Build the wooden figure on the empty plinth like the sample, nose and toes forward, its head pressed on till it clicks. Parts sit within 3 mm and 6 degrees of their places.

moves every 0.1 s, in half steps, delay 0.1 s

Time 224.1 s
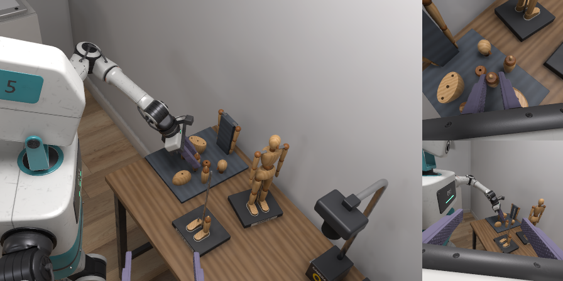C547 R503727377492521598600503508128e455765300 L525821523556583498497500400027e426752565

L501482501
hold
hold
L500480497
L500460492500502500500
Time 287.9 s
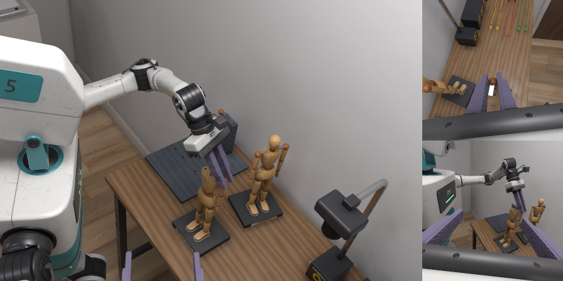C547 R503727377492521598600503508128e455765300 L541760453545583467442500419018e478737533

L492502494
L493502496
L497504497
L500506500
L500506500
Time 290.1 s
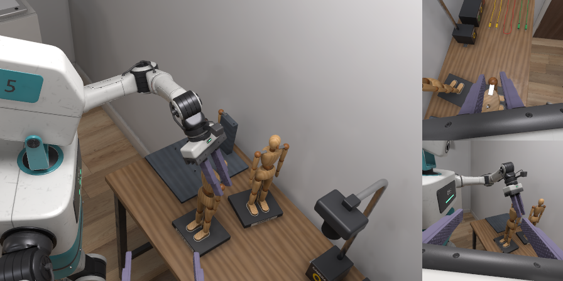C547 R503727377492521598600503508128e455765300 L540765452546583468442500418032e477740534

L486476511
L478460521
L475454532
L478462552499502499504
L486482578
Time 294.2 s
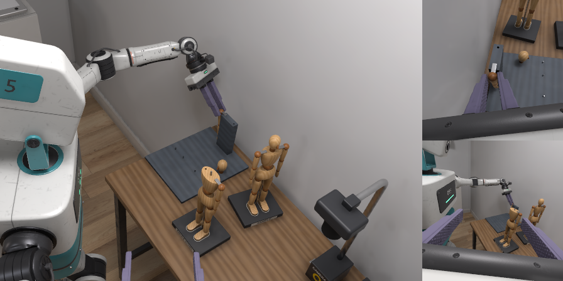C547 R503727377492521598600503508128e455765300 L542800565553575460442498419021e438755562

hold
L499500499500500500496
hold
L500496500500500500496
L499484501
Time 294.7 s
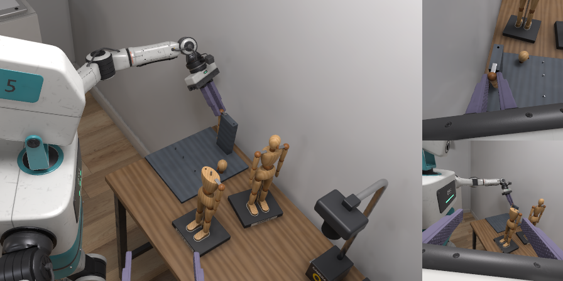C547 R503727377492521598600503508128e455765300 L542800565553575461442498418018e438755562

L499472501
L499470501
L499478501
L499490501
L500496500
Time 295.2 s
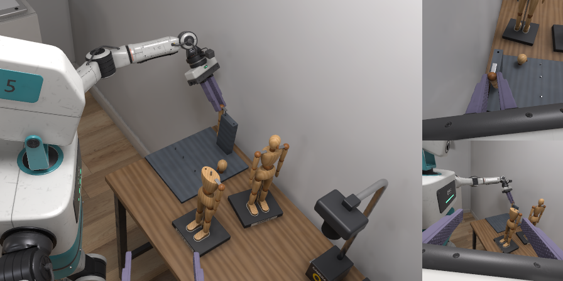C547 R503727377492521598600503508128e455765300 L542794565553575461442498419018e438753562

hold
hold
L497482500
L493466498
L479464493
L465470478
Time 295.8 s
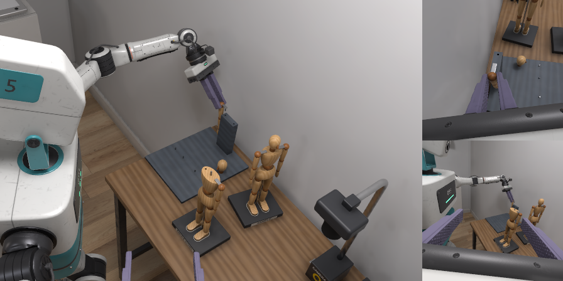C547 R503727377492521598600503508128e455765300 L541790565553575461442498418018e437752563

L457466447501500501500
L459460414
L470456391501500501500
L480458381
L485458378500500500500e499486501
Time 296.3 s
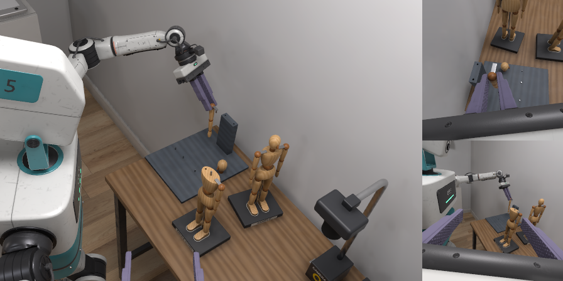C547 R503727377492521598600503508128e455765300 L532780548553576463443499418018e424748566

L487456380499500501500e513490499
L487456380500500503500e530494496
L487458380
L488456378501498501500
L487456380
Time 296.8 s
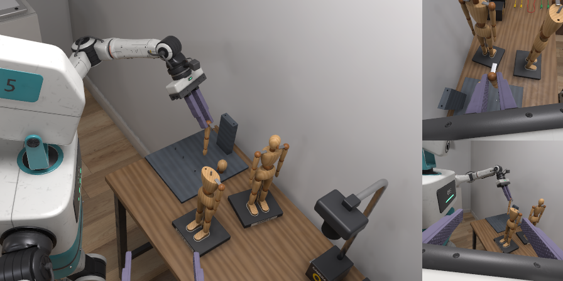C547 R503727377492521597600503508128e455765300 L528768515552578464443499418018e429746565

L487456380
L487458382500500500500
L488462392501500501500
L489470405
L493492432
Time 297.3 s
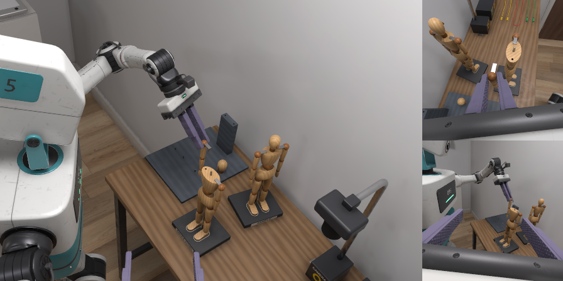C547 R503727377492521597600503508128e455765300 L524757483552579466445500417018e451743558

L495514460500498500500
L497528483
L500530494
L500518500
hold
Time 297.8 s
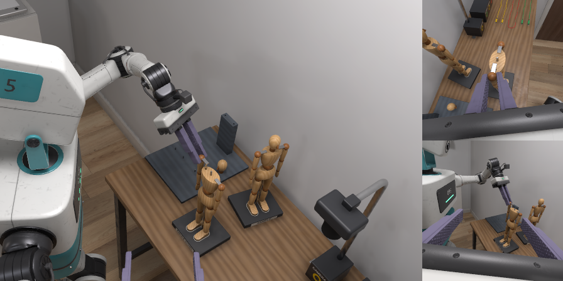C547 R503727377492521598600503508128e455765300 L523759473552579467445500416018e458743554

hold
hold
L501502501e494496506
L500504500500498500500
L500506500
L500506500
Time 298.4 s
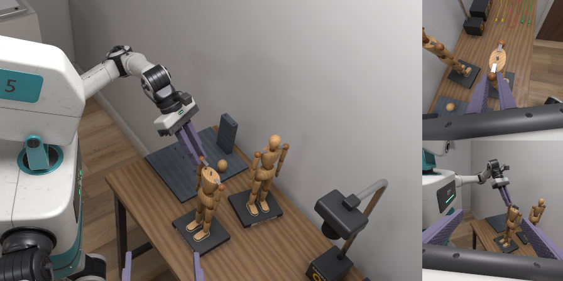C547 R503727377492521598600503508128e455765300 L523761473552579467445500416018e457743554

L500508500
L500506500
L500506500
L500508500
L500510500
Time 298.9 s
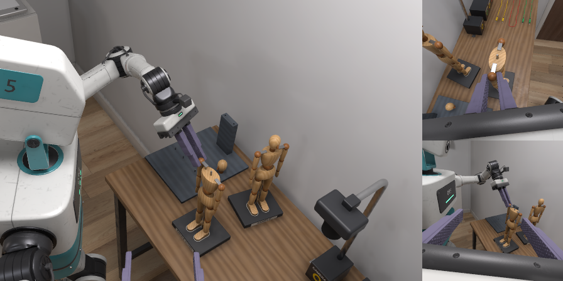C547 R503727377492521598600503508128e455765300 L523763473552579467446500416018e456743554

L500508500
L500508500
L500508500
L500506500
L500504500
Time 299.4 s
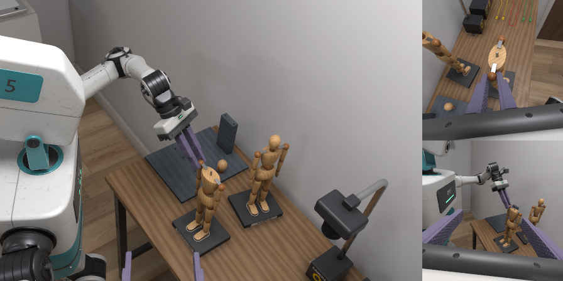C547 R503727377492521598600503508128e455765300 L523765473552579467446500416018e456745555

hold
hold
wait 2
L500500500500500500514
hold
hold
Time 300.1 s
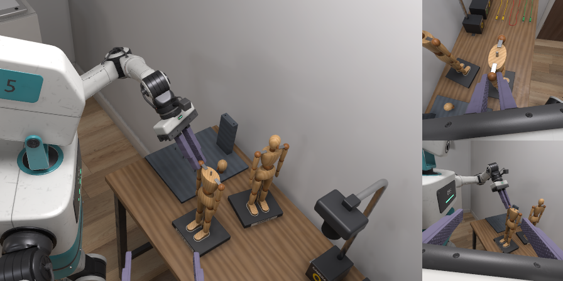C547 R503727377492521598600503508128e455765300 L523766473552579467446500416018e456745555

hold
L494492506
L484478515500498500500
L482476528500494500500
L489490544500488500500
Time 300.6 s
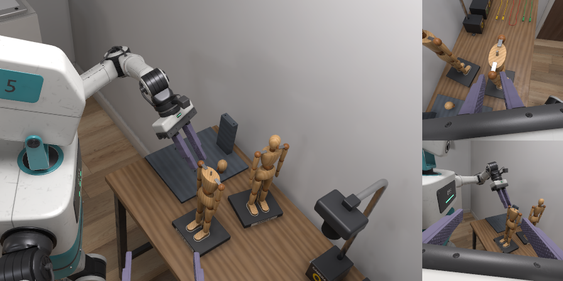C547 R503727377492521598600503508128e455765300 L521764474552579467446500416032e454744556

L507520560500482503519
L528556576500474503500
L541580586500468500500
L545588590500466500500
L545588590500466500500
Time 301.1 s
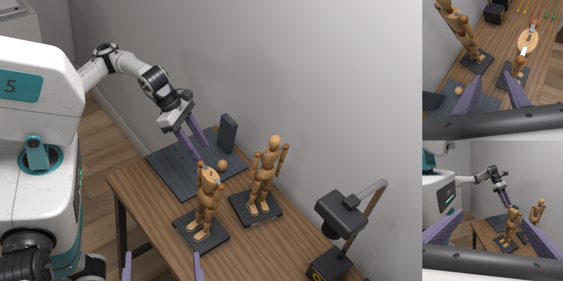C547 R503727377492521598600503508128e455765300 L525773492557579478464500407051e444747561

L545588590501464501500
L545588593501464501500
L545588593501464499500
L539586581501468499500e497518497
L536582563500476500500
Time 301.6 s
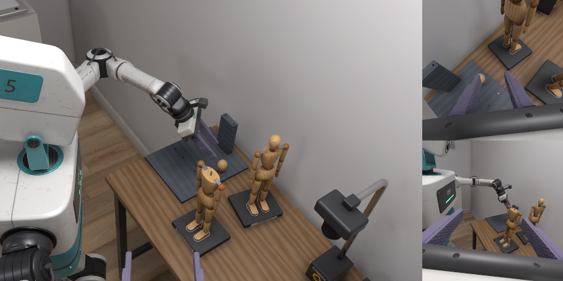C547 R503727377492521598600503508128e455765300 L536794514560580495493500400051e437754562

L529568539500486500500
L518548516
L510526502501498499500
hold
hold
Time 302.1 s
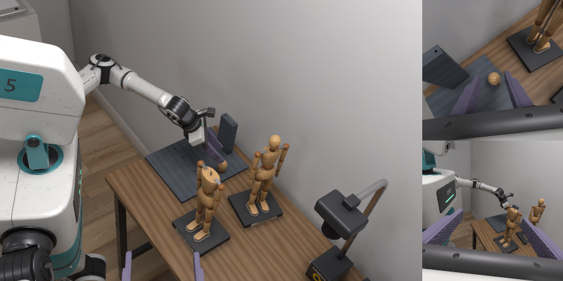C547 R503727377492521598600503508128e455765300 L544812526560580505508500400051e439758561

hold
hold
hold
L506518500500500500497
L513538502
L517554500499502501500
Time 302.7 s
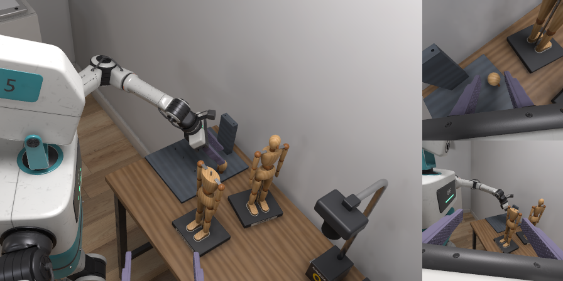C547 R503727377492521598600503508128e455765300 L545815526560580505508500400051e439759561

L518558502500502500500
L516548502500502500497
L510532502500500500500
L506516500500500500497
L500506500
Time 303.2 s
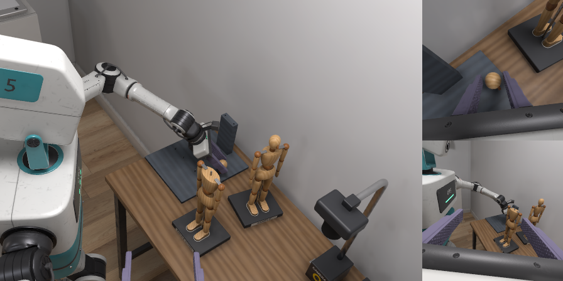C547 R503727377492521598600503508128e455765300 L549827526560580504507500400042e442764558

hold
L499498501500500500497
L500500500
L500500500500500500497
hold
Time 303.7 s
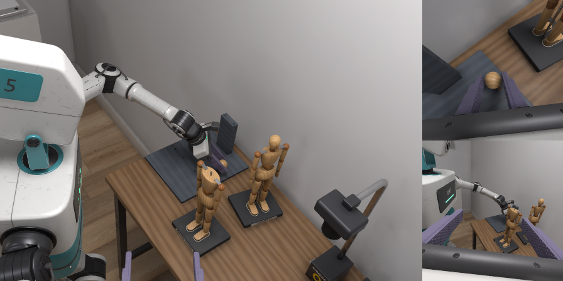C547 R503727377492521598600503508128e455765300 L549827526560580504507500400036e442765558

L500500500500500500497
hold
L500500500500500500497
hold
L500496500
L500482500
L500466500
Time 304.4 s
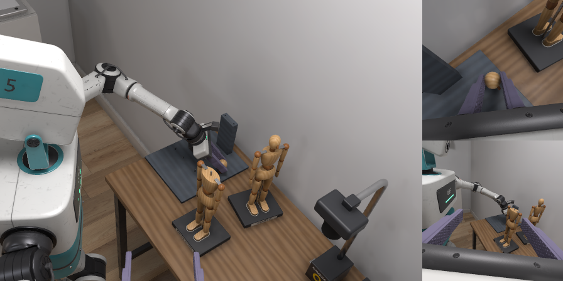C547 R503727377492521598600503508128e455765300 L549827526560580504507500400033e442765558

L500462500
L500468500
L501482499
hold
hold
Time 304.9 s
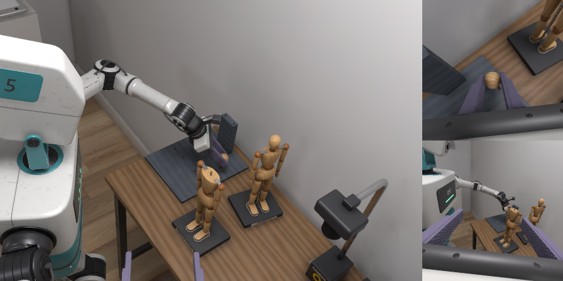C547 R503727377492521598600503508128e455765300 L549819526560580504507500400033e442762559

hold
L500478497
L496454490
L492424469e511474503
L487406449e521470499
L484396435e531474492
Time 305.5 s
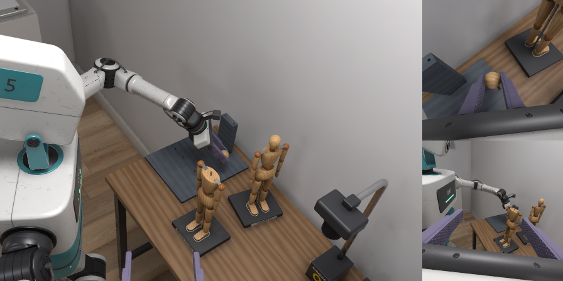C547 R503727378492521597600503508128e455765300 L548810523560580504507500400033e443759559

L482396429500500500500e541476485
L482396429e548470481
L483394428e556466474
L483396425e563460464
L480402422500500500500e564454457
